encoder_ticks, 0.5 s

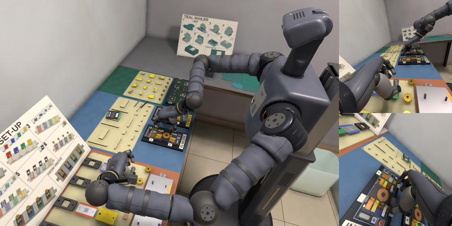R joints 73 15 -94 110 32 -93 96, 476 34 30, 4 0 -100, 100 -1 4, 28, tips 16 17 107, 16 77 107, 6 44 74, -10 40 66, -21 39 59. L joints 42 42 -21 58 113 -100 -56, 521 306 69, -34 -53 -78, -43 82 -38, 5, tips 17 -33 106, 18 -62 108, 6 -43 75, -10 -40 66, -21 -39 59. Torso joints 641. Base. Camera 330 800 790, 13 -75 -65, -96 -25 10
2876,2216,981,3303,2416,990,3145,28,16,17,107,16,77,107,6,44,74,-10,40,66,-21,39,59,2524,2531,1812,2707,3328,912,1414,5,17,-33,106,18,-62,108,6,-43,75,-10,-40,66,-21,-39,59,641,0,0,2048

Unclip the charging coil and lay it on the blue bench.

2856,2231,968,3344,2395,967,3172,29,16,17,107,16,77,107,6,44,74,-10,41,65,-20,39,59,2524,2531,1812,2707,3328,912,1414,5,17,-33,106,18,-61,108,6,-43,75,-10,-40,66,-21,-39,59,641,0,0,2048
